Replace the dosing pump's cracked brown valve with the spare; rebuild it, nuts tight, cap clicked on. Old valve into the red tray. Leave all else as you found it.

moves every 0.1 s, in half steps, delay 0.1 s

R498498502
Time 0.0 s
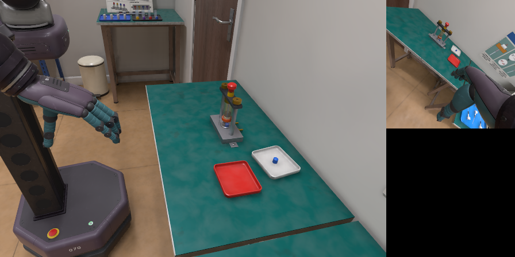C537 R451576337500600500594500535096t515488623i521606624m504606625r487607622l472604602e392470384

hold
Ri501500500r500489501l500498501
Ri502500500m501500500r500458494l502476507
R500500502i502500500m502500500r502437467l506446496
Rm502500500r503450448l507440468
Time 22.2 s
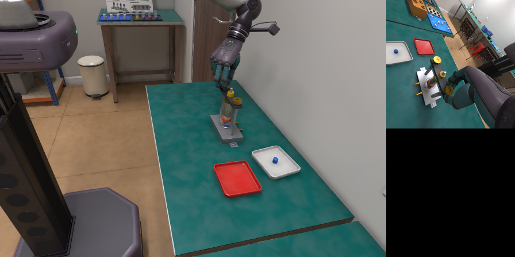C537 R530587424500600502459502409018t514530624i523563625m506563624r490542556l478542551e457503463

R498498500496344498500e372492584
R498498500496344498500
R498498498498346498500
R498500496498352496500
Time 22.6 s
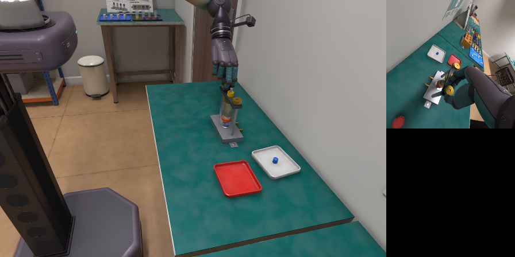C537 R530586424499600502540502408018t514530624i523563625m506563625r490542556l478542551e440498473

R496502496498360496500t501521493i499492498m500491497r500501500
R498498498497392494500t500510497i500496499m500496499
R498496498497432494500t500499500i500501500m500501500r500499500
Rt500498500i500503500m500503500r500499500
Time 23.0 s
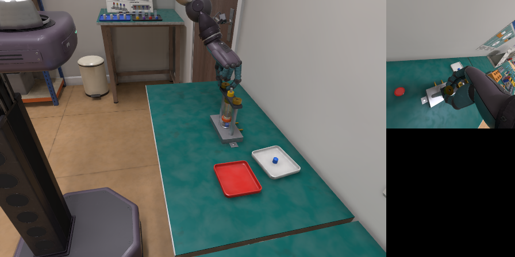C537 R530586424499600501586501450020t514528624i524564625m506563625r490543556l478542551e446474459

R498498500t499497500i500505500m500505500
Rt500495499i500507500m500506500r500499502l500499502
Rt500495500i500504501r500499506l500498505
Rt501497500l500499504
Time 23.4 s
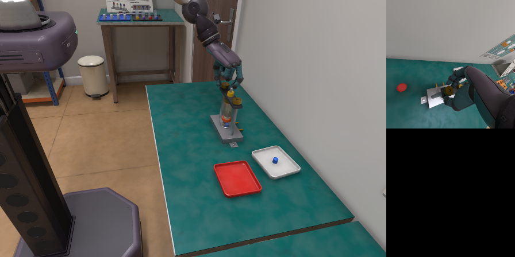C537 R530586424500600500589500454032t514523624i524570625m506570625r490541559l478540553e447471457

Rt501500500
R498492498m500500501r500500502l500500502
R498482498r500500502
R498480496500528502500r500500502
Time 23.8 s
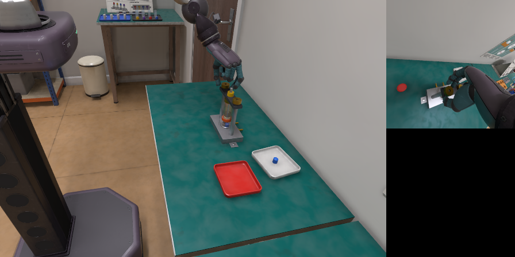C537 R530586424500600500589500454032t515523624i524570626m506571625r490541563l478540556e447471456

R500486496500566502500r500500502l501500502e442610601
R500492500500602500500r500500502
R500494504500628498500
R500494504498642498500l500499501
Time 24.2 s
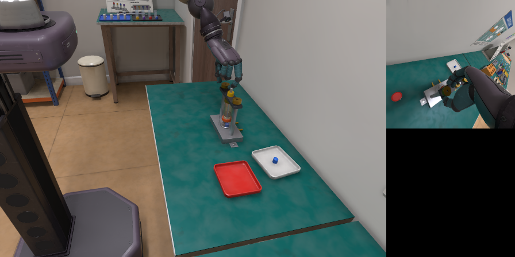C537 R530584424499600501562502421032t515523624i524570626m506570626r490541565l479540559e439490471

R498496500498650500500
R498498498498654500500
R496498496498656502500
R496498496498656502500
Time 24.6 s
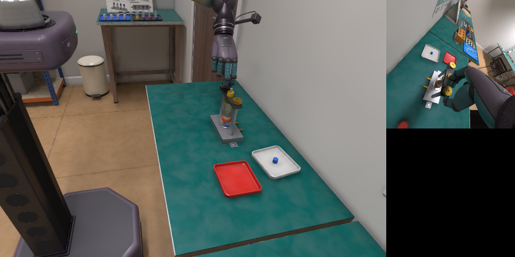C537 R530584425501600501485501401032t515523624i524570626m506570626r490541566l478539559e448507470

R495498494498656504500
R495498494500656504500
R497498494500656504500
R497496494502656502500e596482381
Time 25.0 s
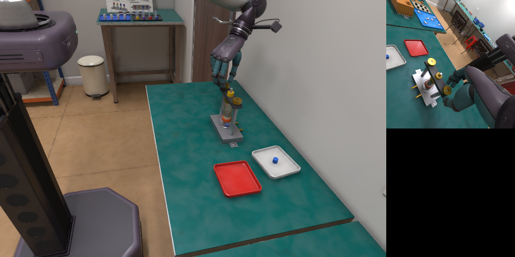C537 R530584425501600500417501445032t515523624i524570626m506570626r490541566l478539559e466510455

R497496494502656502500e581460385
R498494496502656502500
R500494496504656502500e538442422
R500494498504656502500
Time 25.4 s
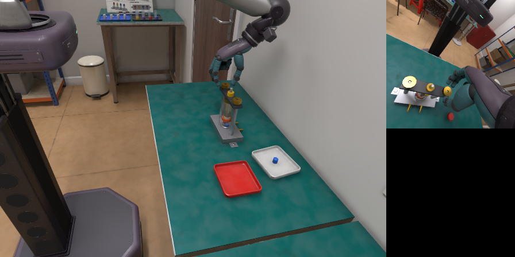C537 R530584424501600499403501525032t515523624i524570626m506570626r490541566l478539559e476504440

R500496498504656500500
R500496498502656500500
R500496498502656500500
R498496498502656500500
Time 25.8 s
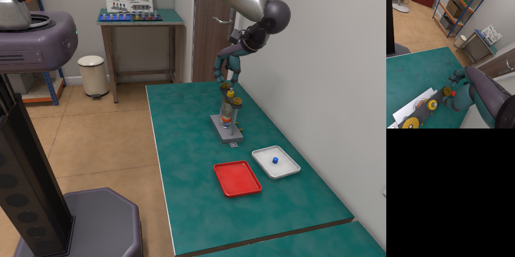C537 R530584424500600499453501588032t515523624i524570626m506570626r490541566l478539559e476494437

R498498498502656500500
R498498496502654500500
R498498496502654500500e435438555
R498498496500654500500
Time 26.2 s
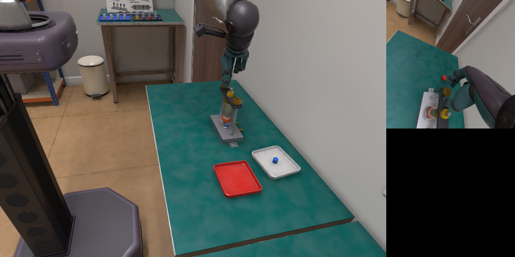C537 R530584425499600500534500594032t515523624i524570626m506570626r490541566l478539559e468482442

R495498494500656498500
R495498494500656498500e405460576
R495498494500654498500
R496498496500636498500e421466548
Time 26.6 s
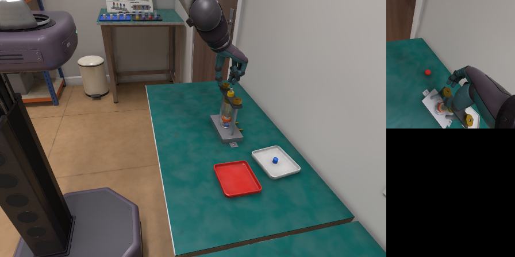C537 R530584425499600501593500537032t515523624i524570626m506570626r490541566l478539559e455475453

R496496496498594498500
hold
R500496498498520498500
R500498498
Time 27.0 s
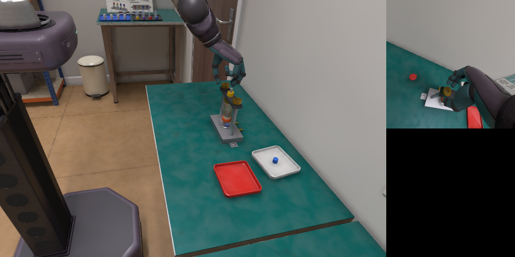C537 R530584424500600501600500498032t515523624i524570626m506570626r490541566l478539559e449472456

hold
hold
R498510498t500504501i500494500m500494500e503516510
R498518498e505524514
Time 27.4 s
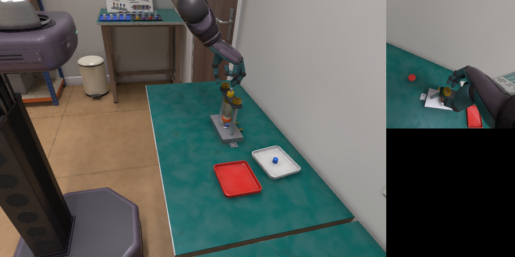C537 R530584424500600500600500496030t515524624i524569626m506569626r490541566l478539559e448472456

R498518498500498500500t500505500i500494500m500494500e505524512
R500510498500496500500t500506500i500494500m500494500e505516506
R498504496500494500500t500506500i500494500m500499500e504508502
R498502496500494500500t500504499i499497499m500498499e504506502
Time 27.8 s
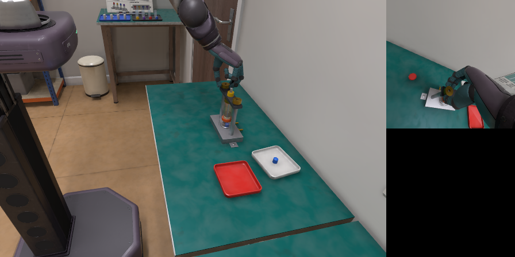C537 R530586424500600500600500498020t515528625i524563626m506564626r490541566l478539559e449475458

R498502496500494500500t501511496i499495498m500495497r500500498l501501499e504506502
R498502498500486500500t501517494i498492497m500491496r500500497l501500497e506510501
R498500498500450502500t501518495i498491497l501500497
R500500498500406502500t501514496i499493497m500493497r500500497l501500497e550532477
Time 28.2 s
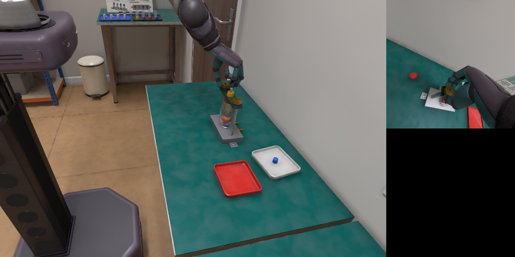C537 R530586424500600500600500507019t515529624i524563626m506563625r490541563l479539557e450476458

R500500498500372500500t501516495i499492497m500492497r500500497
R500500498502356500500t501517495i499492497l500500498e588546441
R498498498502350500500r500500497l500500498
R498500496502346500500l500500498
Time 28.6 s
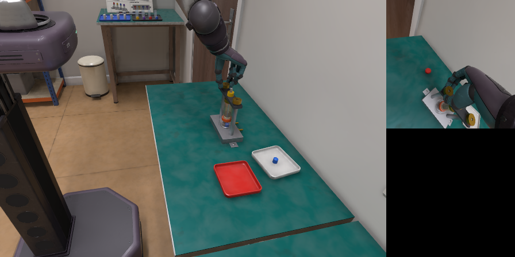C537 R530586424500600499571501570019t516528624i524562625m506562625r490540560l479539554e461482450

R498500496502346500500e579560431
R498500496502346502500m500494498r499501498l500501498
R498500496502346502500
R498500496502346502500
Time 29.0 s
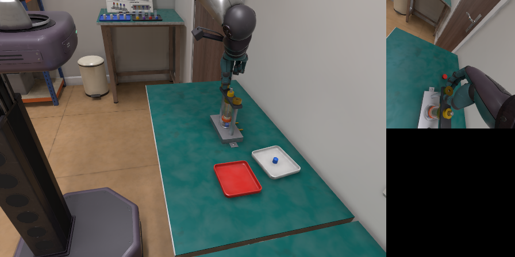C537 R530586424501600499496501600019t516528624i524562625m506562625r490541557l479540552e472491441

R498500496502346502500r500501499l500501499
R498500498500346502500
R498500498500346502500
R498500498500346502500
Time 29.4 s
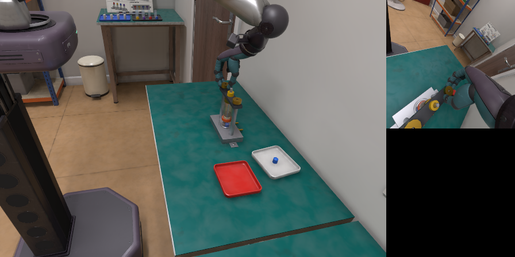C537 R530586424501600500424501565019t516529624i524562625m506562625r490542556l478541551e477501437

R498500498500346502500
R498500500500346500500
R500500500498346500500
R500500500498346500500
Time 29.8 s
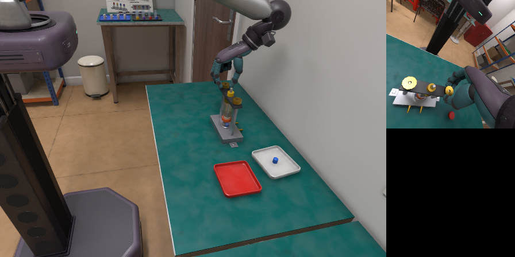C537 R530586424501600501401501488019t516529624i524562625m506563625r490542556l478541551e474507444

R500500500498346500500e418512605
R500500500498344500500t499518494r500501499l500501500
R500500500498344500500
R498500500496344500500
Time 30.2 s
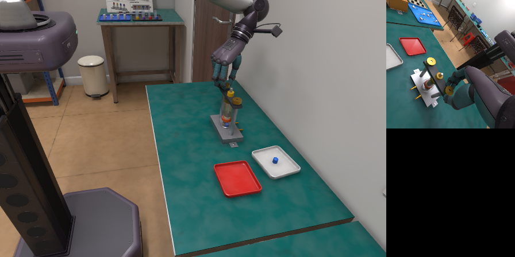C537 R530586424500600502441502419018t515529624i524562625m506563625r490543556l478542551e461507460

R498500500498344498500e373476592
R498500500498344498500
R498500500498344498500e399446551
R498500500498346496500
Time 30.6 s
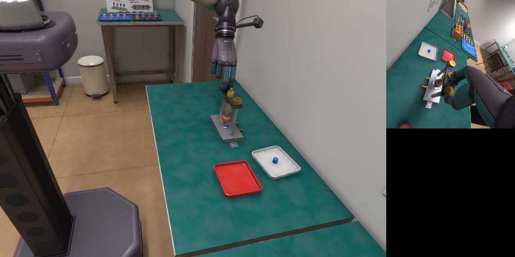C537 R530586424499600502510502401018t515529624i524562625m506563625r490543556l478542551e447503470

R496500498498352496500
R496502496498362496500t501516495i499493498
R496500498497392494500t501508498i499497499m500496499
R496498498497432494500t499500500i500501500m500501500
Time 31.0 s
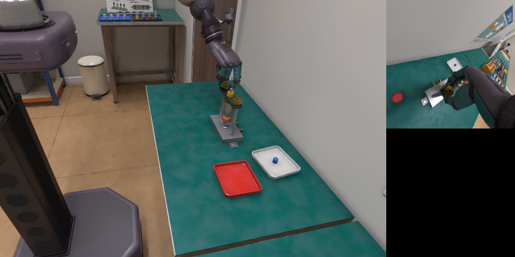C537 R530586424498600501581502442019t515528624i524562625m506563625r490543556l478542551e444478463

Rt499498500i500503500m500503500
Rt498496500i500504500m500505500
R498496502500494498500t499495500i500505500m500507500r500499502l500499502
R500496500t500497500i499505500m500505500r500499504l500499503
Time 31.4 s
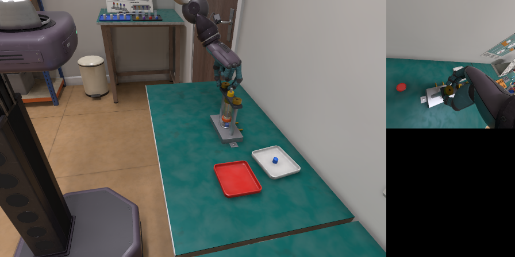C537 R530586424500600500589500454028t514524624i524567625m506568625r490542556l478542551e447471457

Rr500497505l501498505
Rr500499506l501499503
R500492498r500500504l501498503
R498482498r500500504l501498503
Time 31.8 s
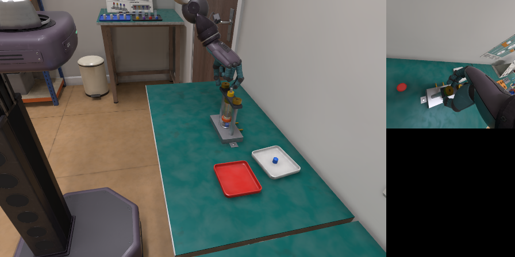C537 R530586424500600500589500455032t514523624i523570625m506571625r490540562l478540556e447471457

R498480496500524500500r500500502
R498486496500562500500r500500502l500500502e443600594
R500492500500598500500e434662619
R500494504500626500500
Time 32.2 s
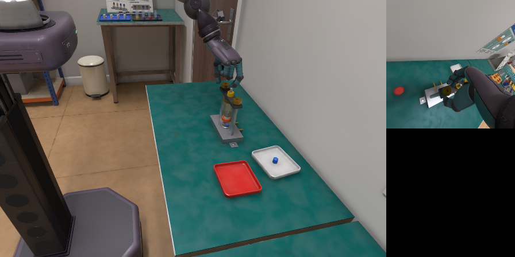C537 R530584424499600501576501435032t514523624i523570625m506571625r490540566l479539559e441481467

R500494504500642498500
R498496500498652498500
R498498498498654500500
R496498496498656502500
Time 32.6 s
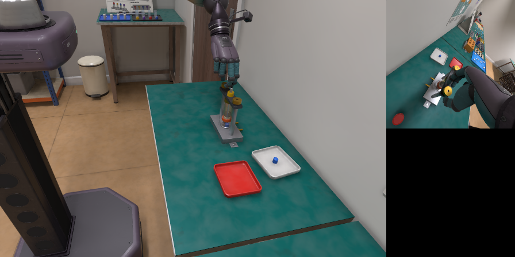C537 R530584425501600501508501400032t514523624i523570625m506571625r490541566l479539559e443504473

R496498496498656502500
R495498494498656504500
R497498494500656504500
R497498494502656504500
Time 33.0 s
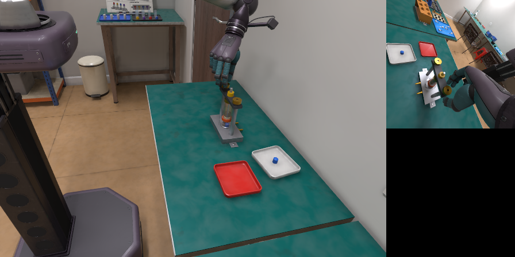C537 R530584425501600500431501427032t514523624i523570625m506571625r490541566l479539559e462510460

R497496494502656502500e598484381
R497496494502656502500e582458383
R497494494502656502500
R500494496504656502500
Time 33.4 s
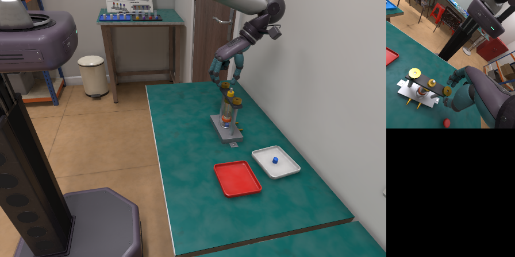C537 R530584424501600499400501502032t514523624i523570625m506571625r490541566l479539559e475506443

R500494498504656502500
R500496498504656502500
R500496498504656500500
R500496498502656500500
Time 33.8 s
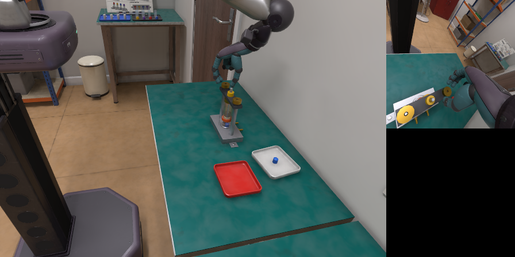C537 R530584424500600499434501575032t514523624i523570625m506571625r490541566l479539559e477497437

R498496498502656500500
R498496498502656500500
R498498496502656500500
R498498496502654500500
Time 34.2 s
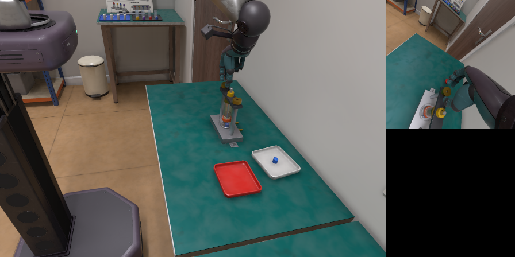C537 R530584425500600500512500599032t514523624i523570625m506571625r490541566l479539559e471486441

R498498496500654500500
R496498496500654500500e413452571
R496498496500654500500
R495498494498656498500
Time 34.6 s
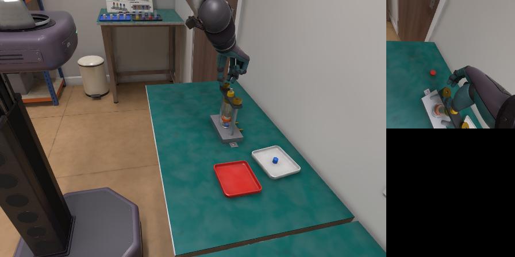C537 R530584425499600501582501558032t514523624i523570625m506571625r490541566l479539559e459477450

R495496494498642498500e417464551
R496496496498600496500
hold
hold
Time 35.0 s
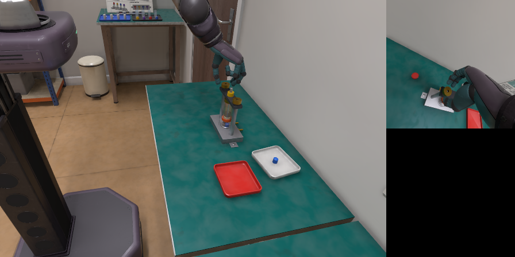C537 R530584424500600501600500502032t514523624i523570625m506571625r490541566l479539559e449473456

hold
hold
R498498498500500500500
hold
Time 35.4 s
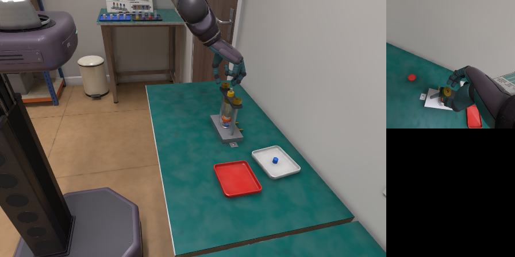C537 R530583424500600500600500497032t514523624i523570625m506571625r490541566l479539559e448472457

R498502498t501505500i500497500m500496500
R500512496
R500518496i500497500m500496500
R500516496500498500500t500504500i500497500m500496500
R498508498500496500500t500499500i500497500m500496500
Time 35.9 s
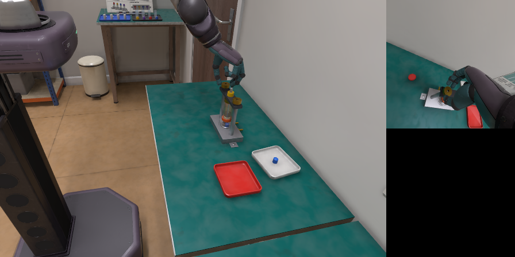C537 R530585424500600500600500497024t515527624i523567625m506566625r490541566l479539559e448474458

R498504498500494500500i500497500m500496500
R498500498500494500500i500497500m500501500
R498500498500494500500i500496500
R498500498500480500500t500502500i500501500m500499500
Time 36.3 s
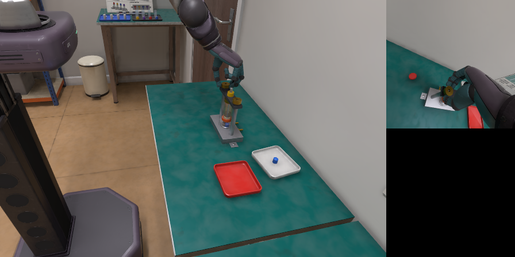C537 R530586424500600500600500499023t515526624i524564625m506565625r490541566l479539559e449475458

R498500498500440500500t500507499i500498499m500495499r500500499
R500500496500398500500t501510498i499497499m500494498r500500497l501500497e557534472
R500498496502368500500t500510498i499496499m500494498
R500498496502354500500t500511497i499496499m500494498r500500497e590542436
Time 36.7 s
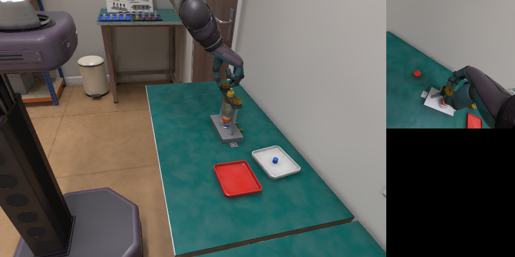C537 R530586424500600499597500523021t516528624i524564625m506564625r490541565l479539558e452478457

R498498498502350500500t500514496i500495499m499494498r500500497l501501497
R498498496502348500500t500516495
R498498496502346502500t500517495i499495499m500493498r500500497l500500498
R498498496502346502500i499495498r500500497l500500498e566568441
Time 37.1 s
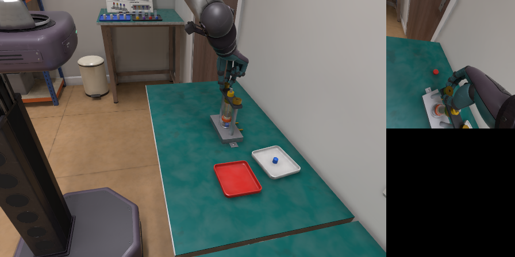C537 R530586424500600499552501586019t516528624i524563625m506563625r490540561l480540554e465484447

R498498498502346502500
R498500498500346502500t499516495r500501498l500501498
R498500498500346502500
R498500498500346502500
